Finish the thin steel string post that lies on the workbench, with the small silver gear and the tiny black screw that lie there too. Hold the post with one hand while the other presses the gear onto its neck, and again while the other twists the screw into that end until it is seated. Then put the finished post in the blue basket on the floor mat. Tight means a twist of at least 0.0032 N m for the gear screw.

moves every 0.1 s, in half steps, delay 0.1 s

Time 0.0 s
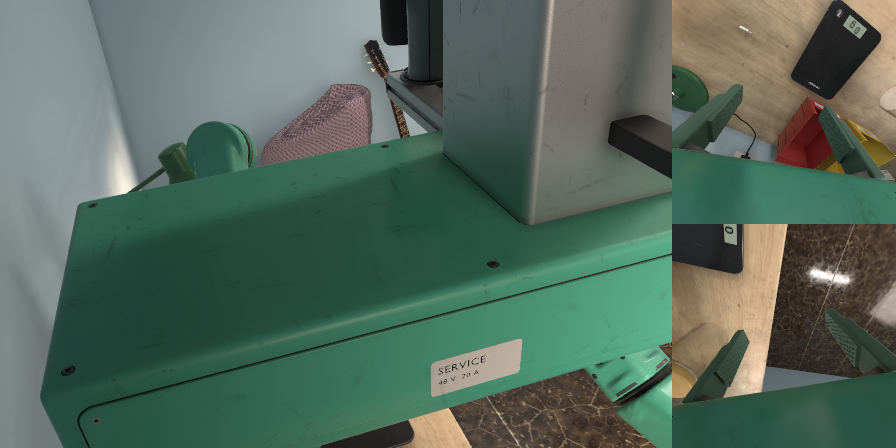C531 R541662418499600500574500567104e592635346 L453644448502600506551504414104e467620360

hold
R500496500 L500494500
R500484500e500482500 L500482500e500482500
R500466500e500466500 L500466500e500466500
R500448500e500454500 L500450500e500452500
R500442500e500452500 L500444500e500446502
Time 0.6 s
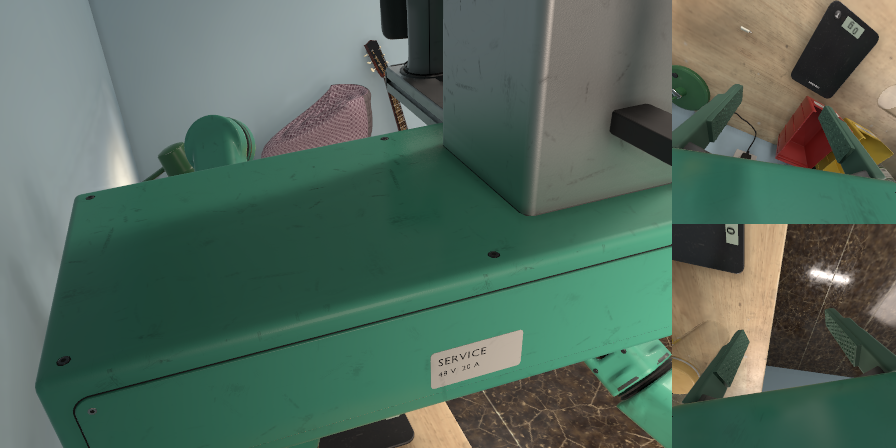C531 R541659418499600500574500567104e592632346 L453640448502600506551504414104e467616360

R500446500e500452500 L500446500e500448500
R500450500e500452500 L500450500e500448500
R500452500e500452500 L500454500e500452500
R500450500e500452500 L500452500e500452500
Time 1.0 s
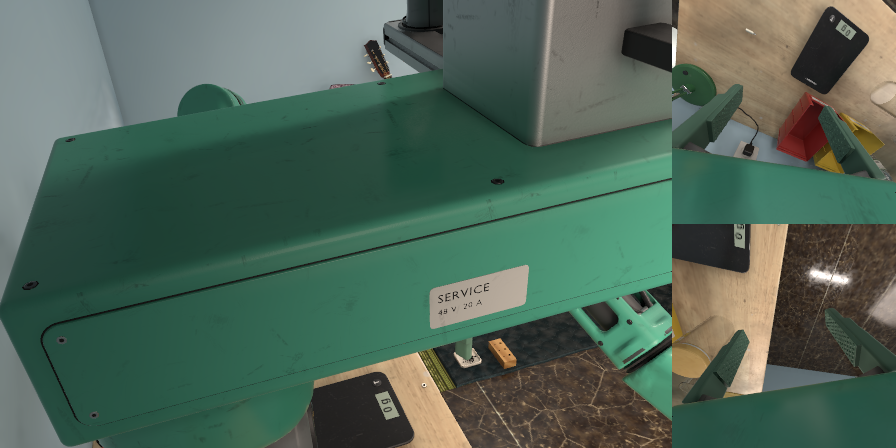C531 R541647418499600501574500567104e592619346 L453629448502600506551504414104e467603360

R500458500e500454500 L500458500e500458500
R500472500e500466500 L500472500e500468498
hold
hold
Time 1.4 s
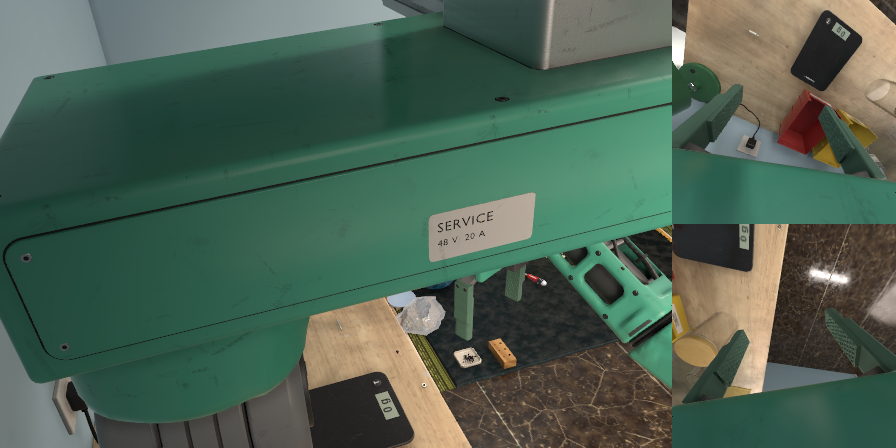C531 R541640418499600500574500567104e592613346 L453622448501600506551504414104e467598360

L500498500
R500498500
hold
hold
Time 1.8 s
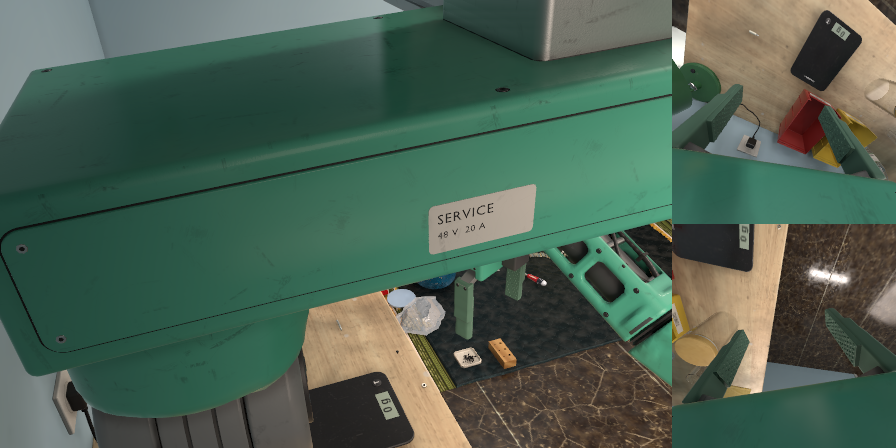C531 R541639418499600500574500567104e592613346 L453621448502600506551504414104e467597360

B500498502
B501494507
B501488514
B502483521
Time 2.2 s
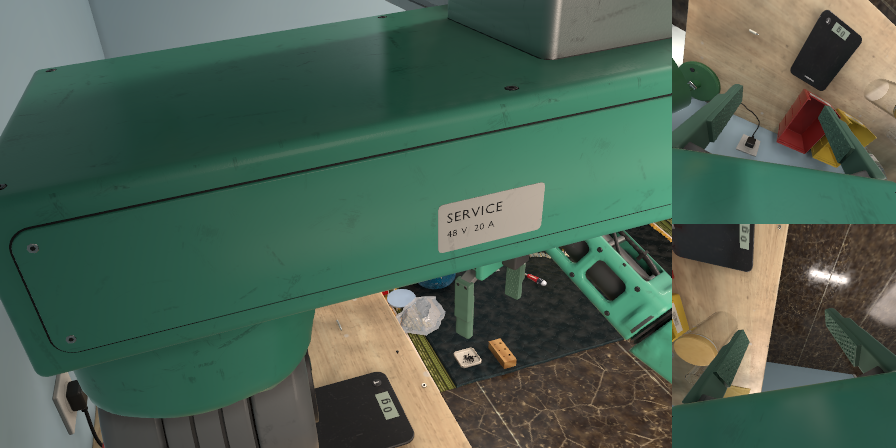C531 R542639419499600500574500568104e593613347 L453622448501600506552504415104e468597360

B503478528
B504473534
B504468539
B505463544
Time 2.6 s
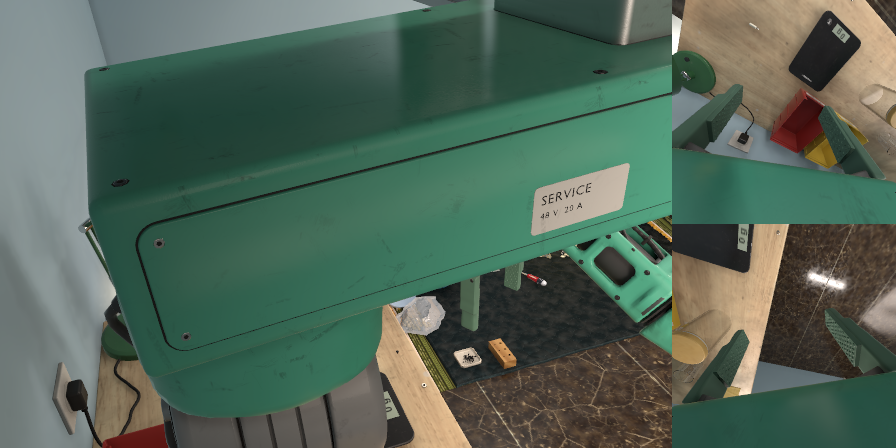C531 R544639423499600500568500574104e600613355 L452621445501600506559504419104e474597358

B506458551
B507454556
B508450561
B508447565
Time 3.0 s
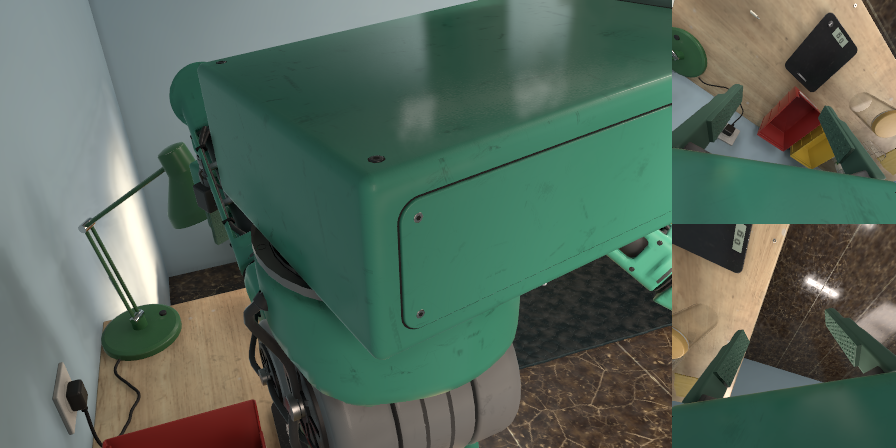C531 R547639432499600500555500583104e612613372 L453622440500600506570504429104e487597357

B509444569
B510440574
B511437577
B512434581
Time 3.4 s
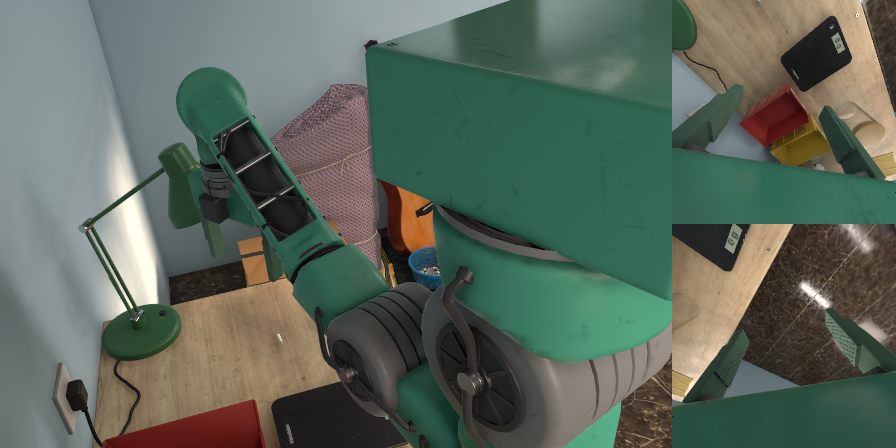C531 R548639445499600500537500593104e624612399 L455622433499600506584504445104e505597359

B512433582
B512432585
B512430586
B513429587
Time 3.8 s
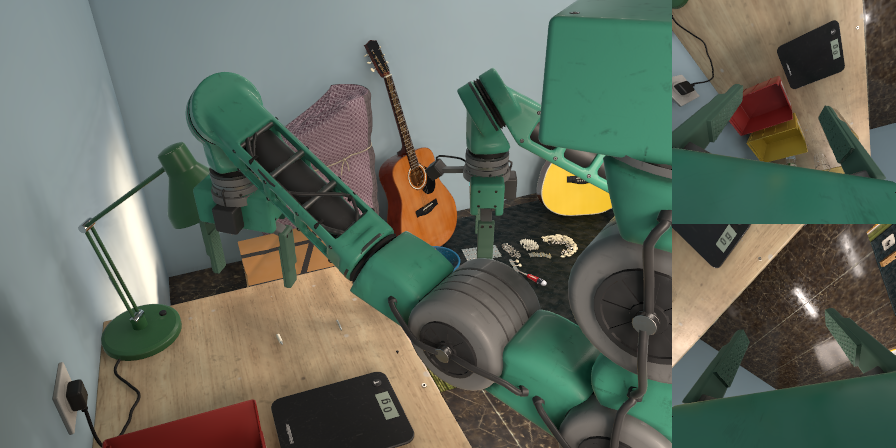C531 R547639460499600500514500599104e631612433 L460622425497600506594504467104e525597366

B513429588
B513428589
B513428589
B513428588
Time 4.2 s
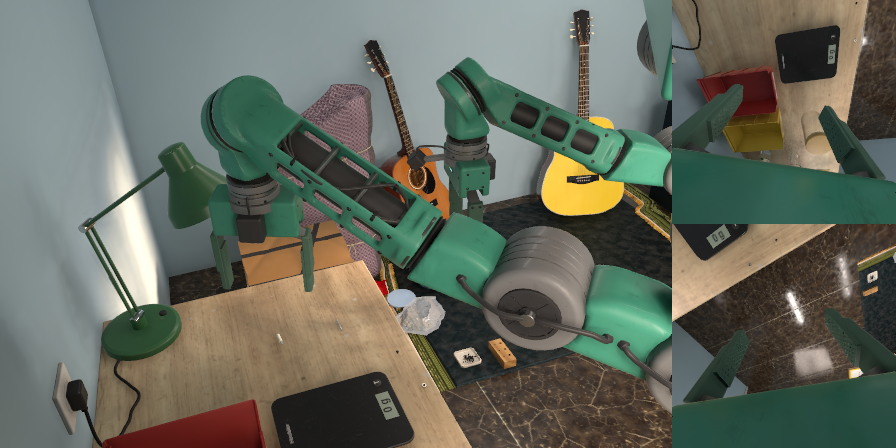C531 R541639474500600500488500599104e630612470 L466621419496600505600504492104e544597378

B513430586
B512432584
B512433582
B511435580
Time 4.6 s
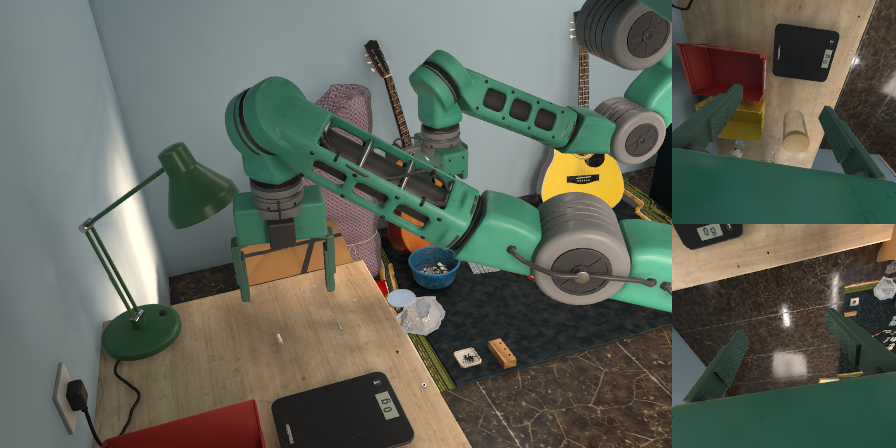C531 R533639487500600500464500593104e619612505 L473622415495600504598504517104e559597395

B511438577
B510442572
B509445568
B508447565
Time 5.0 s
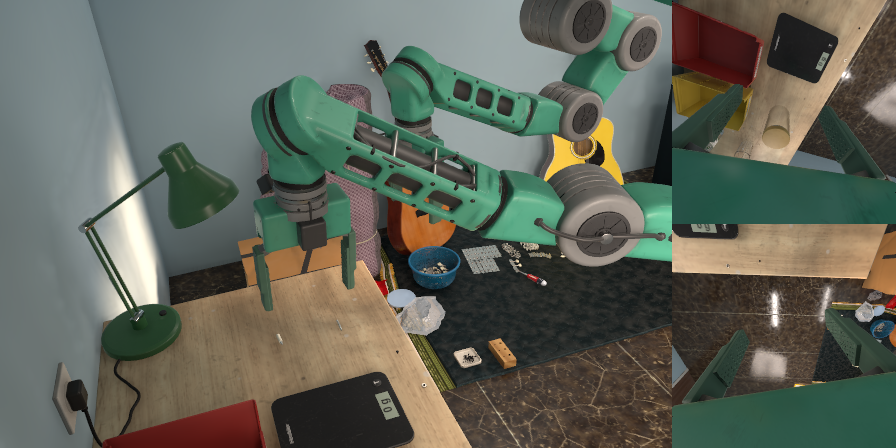C531 R522639496500600499444500583104e603612533 L480621413494600502592504538104e569597412

B507451560
B506456554
B506460549
B505464544
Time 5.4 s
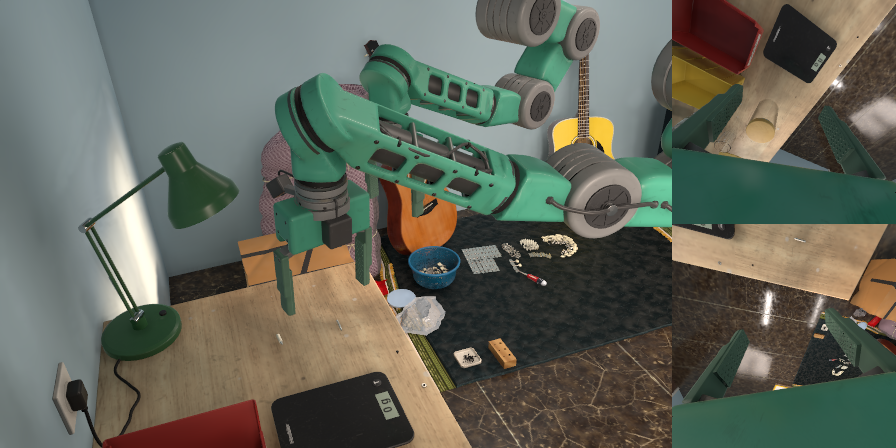C531 R513639501500600499431500572104e586612552 L486621412494600501584504553104e574597427

B504469538
B503474532
B503479525
B502485518
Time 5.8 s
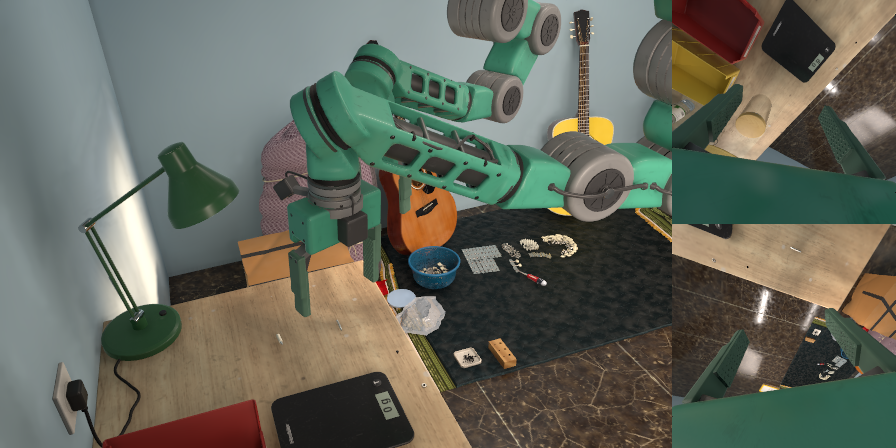C531 R507639504500600499423500564104e571613564 L490621412494600501578504563104e575597439

B501490512
hold
hold
hold
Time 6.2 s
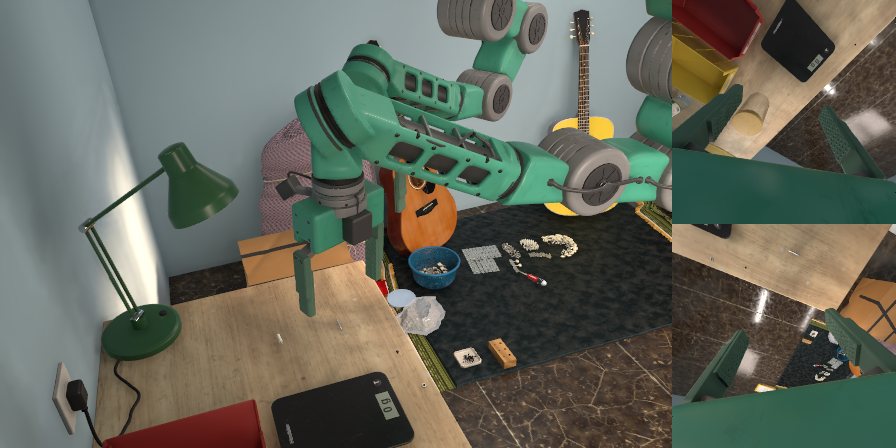C531 R506639505500600499422500562104e568613566 L490621412494600501577504564104e575597441

hold
hold
R486514497500494500460 L509514511500496500460
R475532491500488500460 L520530524500490500460
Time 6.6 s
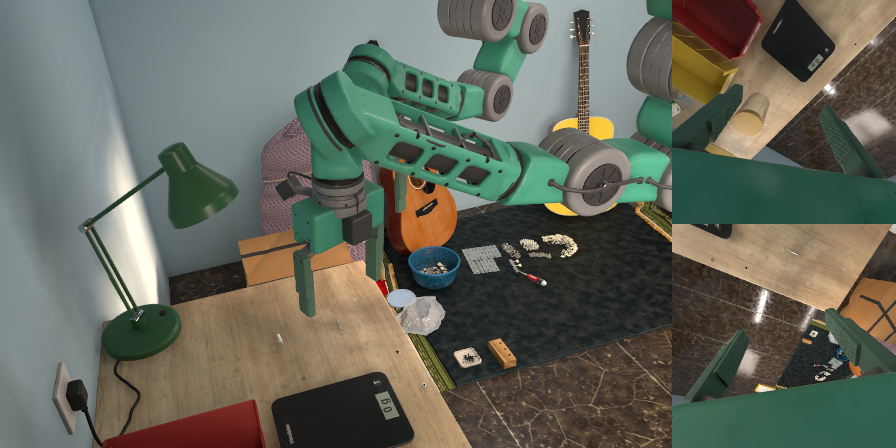C531 R505640504500600499421500561104e568613566 L491622413494600500576504565104e576598441

R463550488500478500460 L532552540502480498460
R459558486500472500500 L537562546502474498500
R457564485500466500500 L541570551502466498500
R457566487500462502460 L541572551502462498460
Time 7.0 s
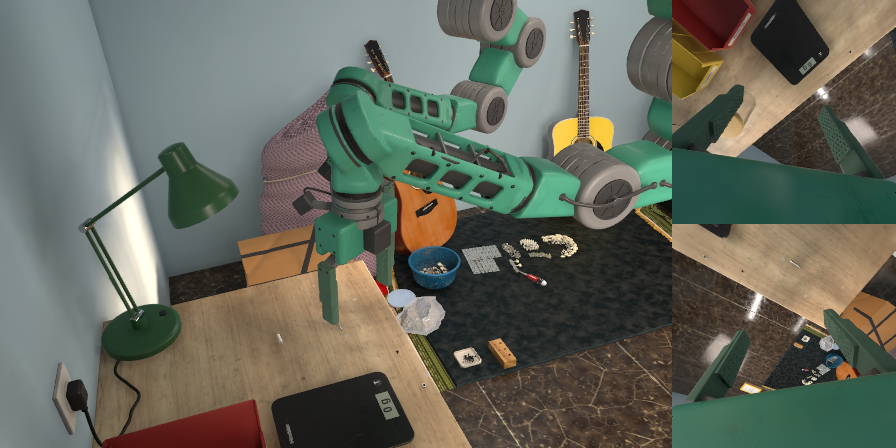C531 R498649502501600500413501549096e565617563 L497632420494600500567503575098e582605444

R463566490500460502460 L539570548502460496460
R465566490500460502460 L536566542502460496460e548534519
R469568491500460502460e493512493 L532562540502458498460e546528517
R473568491498460502460 L528560535502458498460
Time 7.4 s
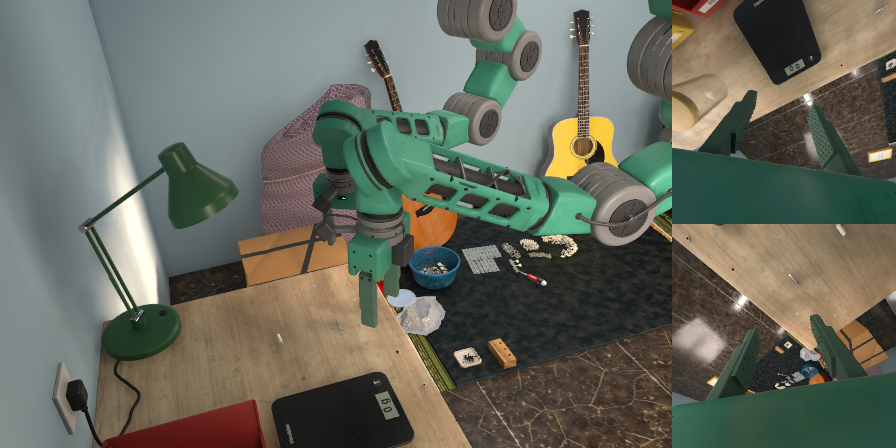C531 R491662500500600500403500524061e561623559 L504645429496600500544502590063e591616449

R477568492498460502460 L527558533502458498460
R475572491500458500466 L523556531502458498500
R477580492500460500500 L523556529502460498500
R479588494500460502500 L521556526500460498500
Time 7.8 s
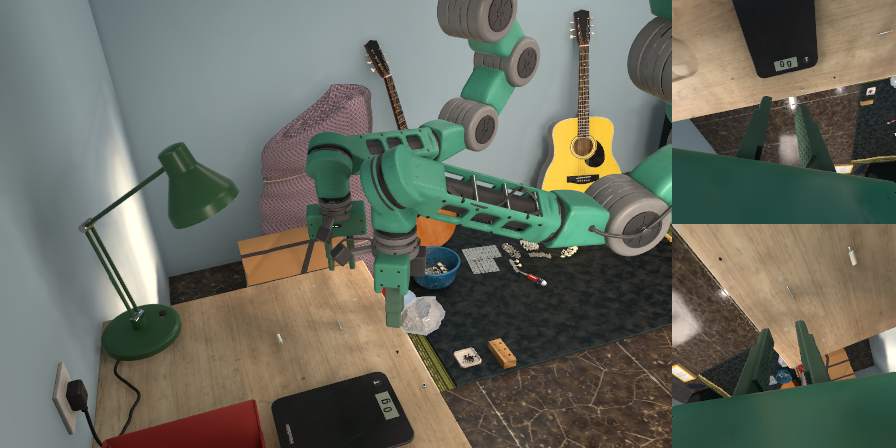C531 R486676498501600500400501496025e559625558 L509657435496600500516500599027e599623451

R480600496500464502500 L523558527502458498500
R484606496500470502500 L521556526502460498500
R488600497498482500500 L518550520502464498500
R492584497498492502500 L512540517500470498500
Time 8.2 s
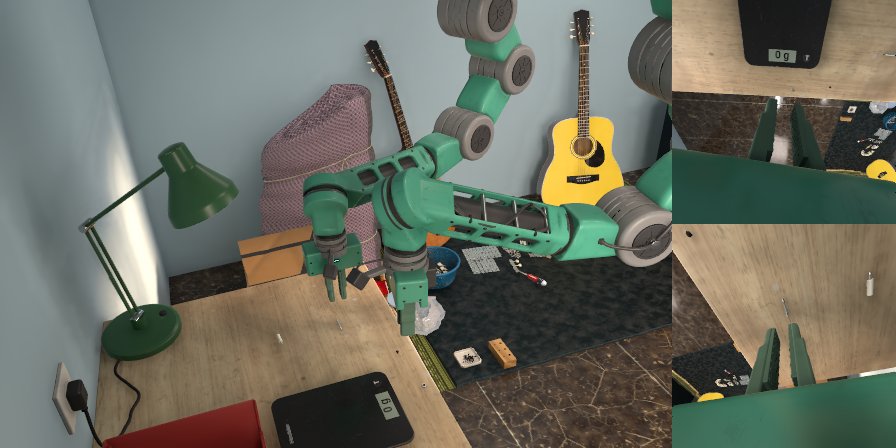C531 R482696497500600501403501474014e556629556 L514668440498600500489499599018e605630453

R494560497 L509530513500478498500
R498544500 L505522509500486500500
R500524500500500500500 L504512504500492500500
hold
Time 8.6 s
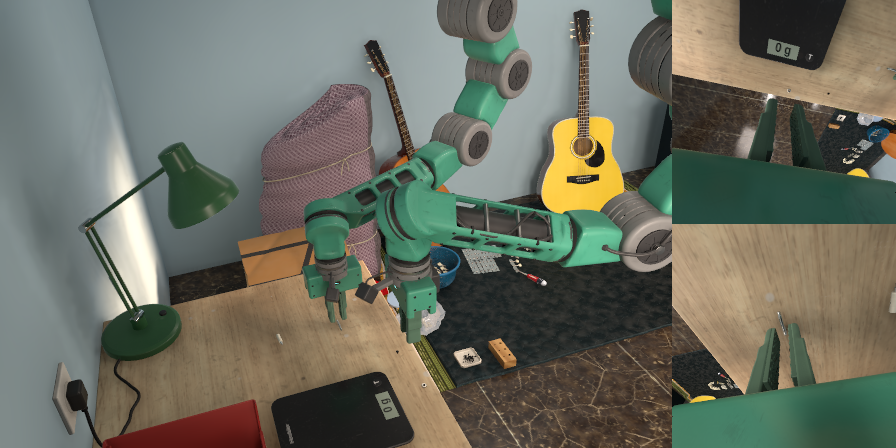C531 R481708497500600500404500472014e555632555 L515673443498600500475499597018e607633454

hold
hold
R500500500
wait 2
R500502500
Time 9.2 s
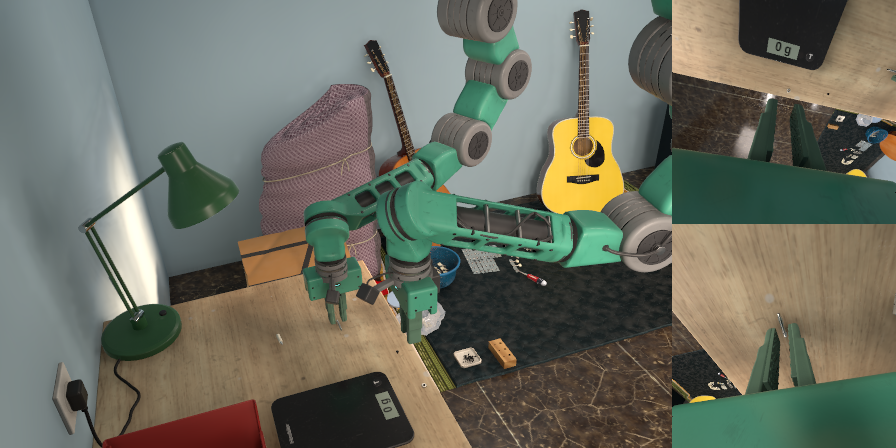C531 R481708497500600500404500472014e555632555 L515674443498600500474500597018e608633454

R502506500
R502510500
R502512500
R500510500
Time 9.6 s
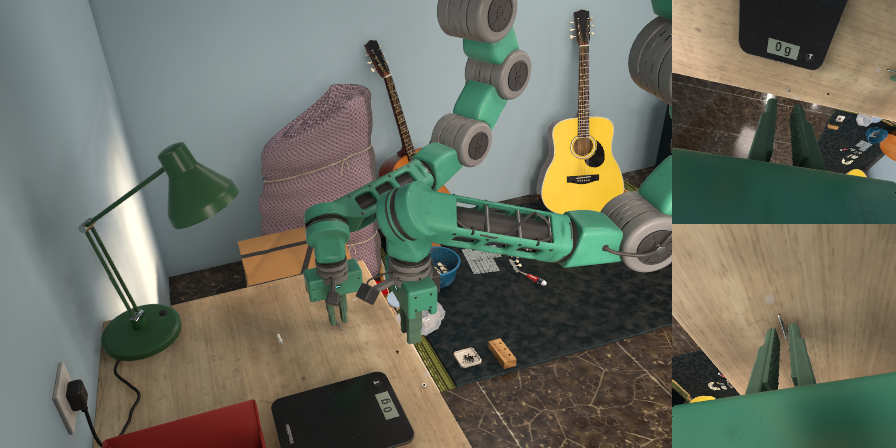C531 R482709497500600500404500472014e555633555 L515674443498600500474500597018e608633454

R500508500
R500508500
R500508502
R500508500
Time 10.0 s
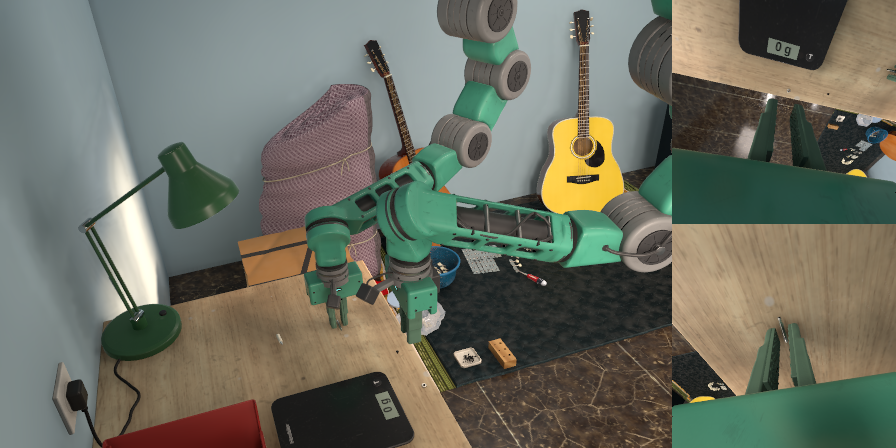C531 R482711497500600500404500472013e555633555 L515674443498600500474500597018e608633454

R500500500
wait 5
R500502500500500500487
hold
hold
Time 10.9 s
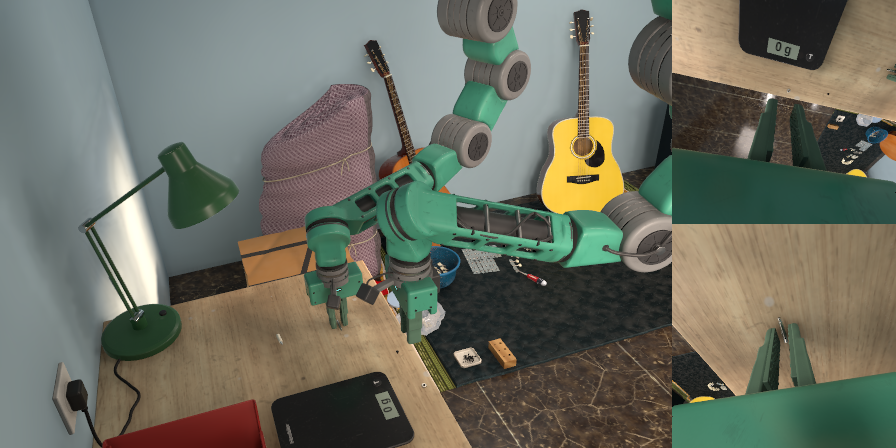C531 R482711497500600500404500472013e555633555 L515674443498600500474500597018e608633454

R500504500
hold
hold
hold
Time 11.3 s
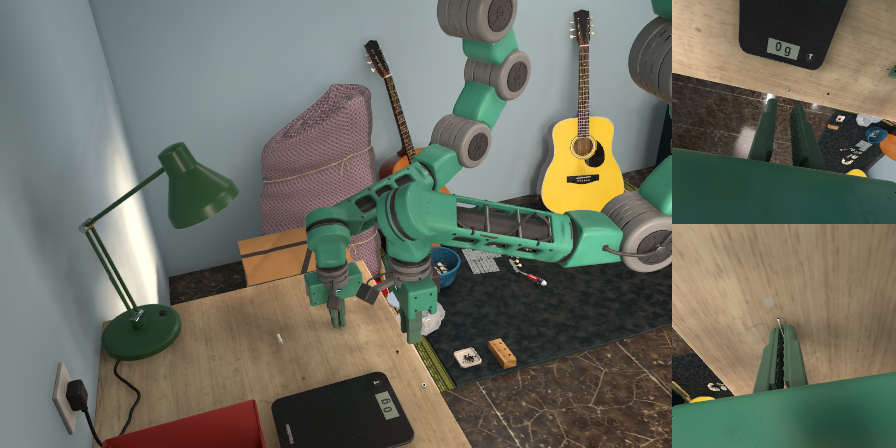C531 R482712497500600500404500472004e555633555 L515674443498600500474500597018e608633454

R500480500500500502500 L504500502500498500500
R500460500498502504500 L505502507500496500500
R500448500493508511500 L509504511500494500500
R500452502490514519500 L507506511500492500500
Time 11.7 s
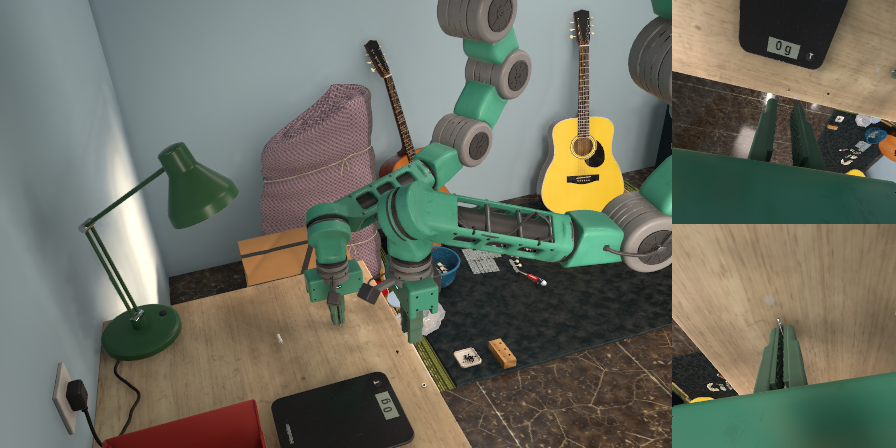C531 R481708497499600499404499473004e556633555 L516674443498600500473500596018e608633454

R500452500485518525500 L509508511500488500500
R500454498481522528500 L509512509500488500500
R500458498479522530500 L507514509500488500500
R500464500479522530500 L507516509500488498500
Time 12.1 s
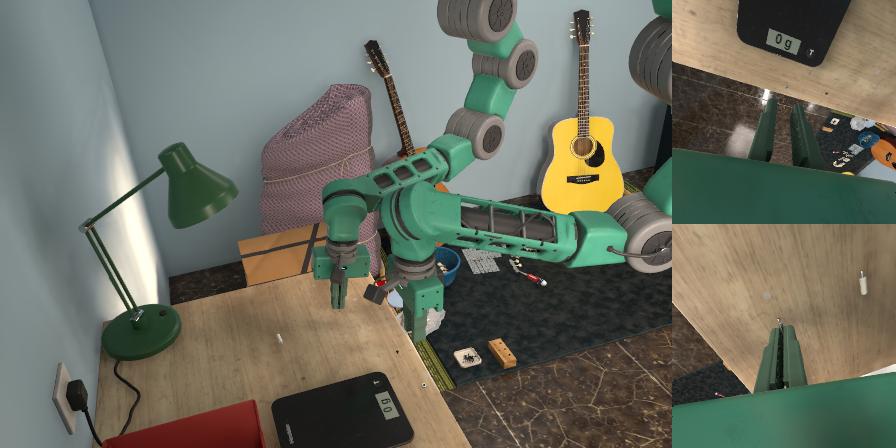C531 R481698497483598491403482485004e565632563 L517675445498600500466500594018e610634454

R500466500477520530500 L505516507500488498500
R500466500475520528500 L505518507500488500500
R502468500475520528500 L505520507500488500500
R502470500473520527500e545502551 L505522507500488500500e504502500
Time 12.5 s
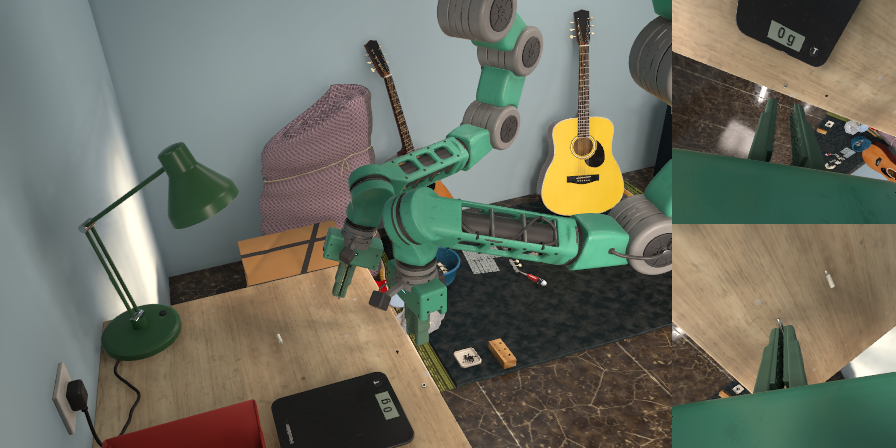C531 R482691497462590480408462503004e576632573 L519679447499600500459500591018e611635454

R500472500473520527500 L504524504500488500500
R502470500471518525500 L506528505500488500500
R502470500471516525500 L504528504500488500500
R504472502469516525500 L502532504500488500500
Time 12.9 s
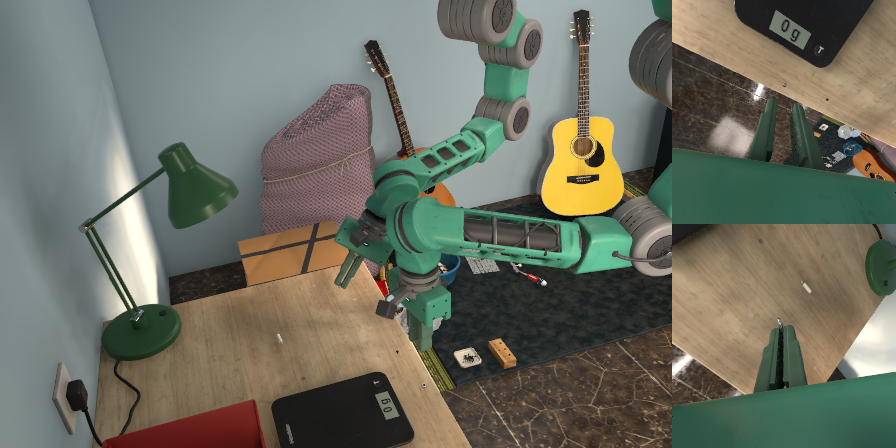C531 R482685497444578471417449523004e584631582 L520683448500600500451500587018e613636454

R504474502469516525500 L504534504500488500500
R504474502467514525500 L506536505500490500500
R504472500467514525500 L504534504500492500500
R506472503465512525500 L502536502500492500500
